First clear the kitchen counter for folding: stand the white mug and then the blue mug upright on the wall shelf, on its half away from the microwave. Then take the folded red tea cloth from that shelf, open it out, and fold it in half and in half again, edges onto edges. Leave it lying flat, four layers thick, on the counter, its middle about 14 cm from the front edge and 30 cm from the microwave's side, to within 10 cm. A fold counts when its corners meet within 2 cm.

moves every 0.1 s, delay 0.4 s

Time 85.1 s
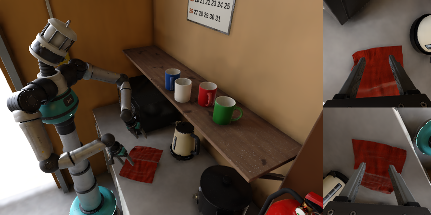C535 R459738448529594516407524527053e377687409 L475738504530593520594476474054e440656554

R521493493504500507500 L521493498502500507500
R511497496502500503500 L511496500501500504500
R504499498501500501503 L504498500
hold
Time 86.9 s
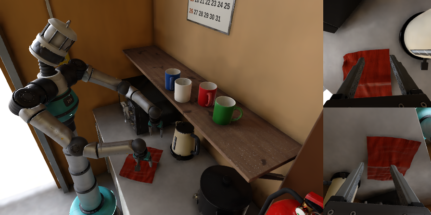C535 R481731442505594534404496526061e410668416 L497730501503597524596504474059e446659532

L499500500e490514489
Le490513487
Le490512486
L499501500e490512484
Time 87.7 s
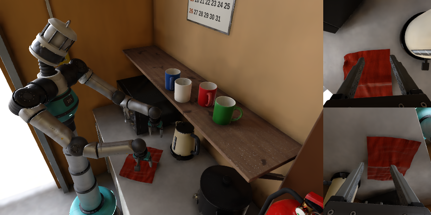C535 R481731442505594534404496526061e410668416 L497730501503597524596504474059e436673521

L499500500500500501500
hold
hold
L501500500
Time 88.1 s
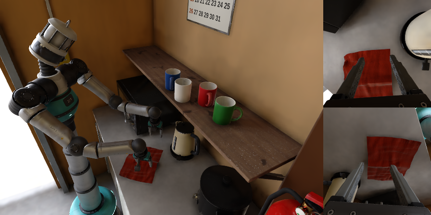C535 R481731442505594534404496526061e410668416 L497731501503597524596503474059e432676514

R500504500e499505500 L501503500e499505499
R500511500e499512500 L500511500e499512499
R500518500e499519500 L499519499e499519500
R500524500e500522500 L500524499e500522500
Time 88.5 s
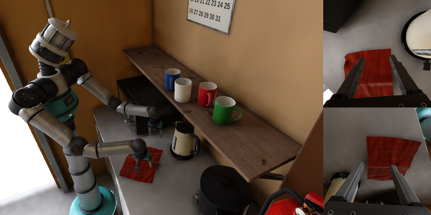C535 R481731442505594534404496526061e410668416 L496731501502597524596504474059e433676513

R500528500e500523501 L501528500e500523500
R500526500e500523501 L501526500e499522500
R500522500e500522500 L500522500e499522500
R500520500e499522500 L500520500e499522500
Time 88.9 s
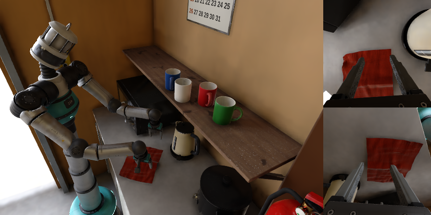C535 R481735442505594534404496526061e410673416 L496735501502597524596504474059e432681513

R500521500e500522500 L499521500e499522500
R500521500e500521500 L500520500e500521500
R500517500e499520498 L500516500e500521501
R500509500e499515497 L500509500e500515501
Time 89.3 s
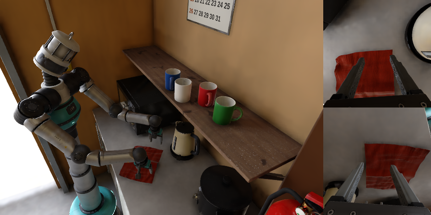C535 R480746442505594534404496526061e410683416 L497746501502597524596504474059e432690513

R500502499
hold
hold
hold
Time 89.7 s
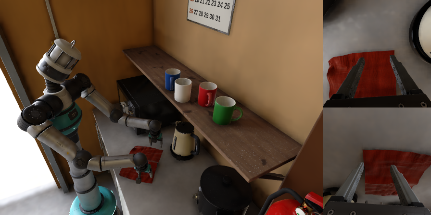C535 R480755442505594534404496526061e410692416 L497755501502597524596504474059e432700513

R499501501 L499501500500500500503
R492502504 L492502501500500499500
R484503507499500499503 L484503503500500499506
R472505512 L472506506500500499500
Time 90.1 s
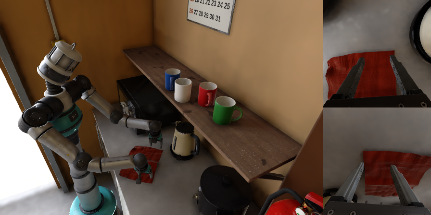C535 R481755442505594534404496526061e410693416 L497755501502597524596504474059e432701513

R463507515500500499503 L463508508500500499509
R459508517500500499500 L458510509500500499500
R460508517500500498503 L459509509500500499500
R463509516 L464510508500500499500
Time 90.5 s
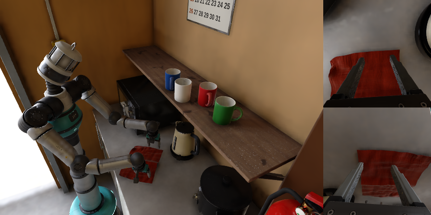C535 R476756444506594533404497526064e406697414 L492756502504597524596503474059e429705515

R467510515 L470512506500500499500
R480512509 L481514504
R492514504 L492514502500500500503
R499513501 L499512501
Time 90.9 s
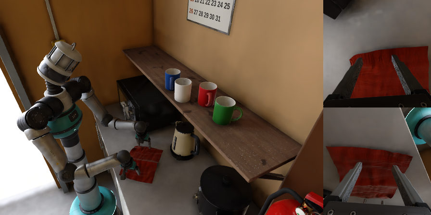C535 R457760452509594533404500527070e388709410 L472761506506597524596501473068e410716524

R500510500 L500510500
R501505500500500499500 L499511501
R501502500
hold
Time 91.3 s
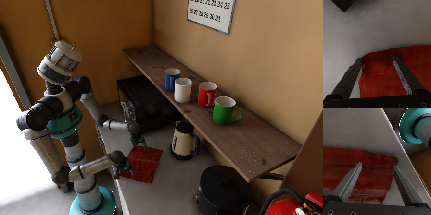C535 R451766455509594533404499527070e383711411 L468765507508597523596499473070e404718526

hold
R502502500
hold
hold
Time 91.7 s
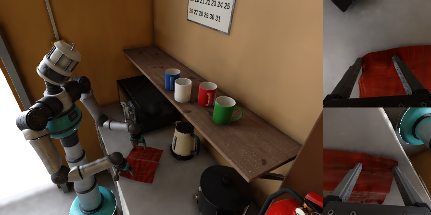C535 R451767455509594533404500527070e382711411 L468765507508597523596499473071e404718526

L499503501
L500497500
R501502500 L505496499500500501497
R500502500500500500497 L508498497
R500502500500500500490 L506503497
L503505499
R500502500499500499509 L501503500
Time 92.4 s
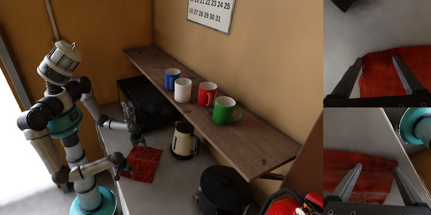C535 R451767455509594533404500527070e382711411 L468765507507597523596500473070e405718526

L500503501
L501503504500502501500
L502502507500505501503
L502503512500508501500
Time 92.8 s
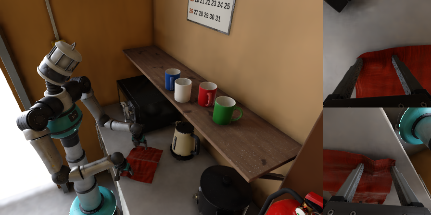C535 R451767455509594533404500527064e382711411 L470765506507597523596499473068e407717525

L502503514500509501500
L502502515501510501497e497500512
L502502515501510501500
L502502513500509501500
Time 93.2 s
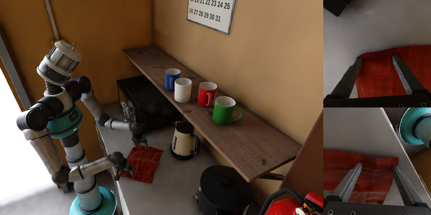C535 R451767455509594533404500527069e382711411 L471765508508597522595499469071e407717526

L502503510500507501500
L501502507
hold
L499502502501500501503
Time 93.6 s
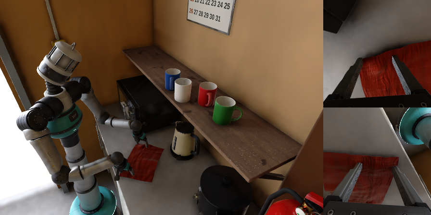C535 R451767455509594533404500527069e382711411 L472765513511597521589499455068e406717532

hold
hold
L500502501501500500497
hold
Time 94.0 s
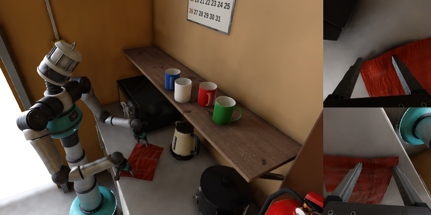C535 R451767455509594533404500527069e382711411 L472765515512597520587499451068e405717535

L500502501500500501500
hold
hold
R500494499 L500495501
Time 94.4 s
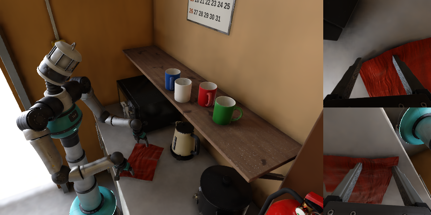C535 R451767455509594533404500527069e382711411 L472765515513597521587499451068e405717535

R502485499 L502486500501499501500
R516479497500500501500 L514480495502497500500
R530480494499500501495 L526480490502494500497
R542484492499500501500 L536485486503491501500
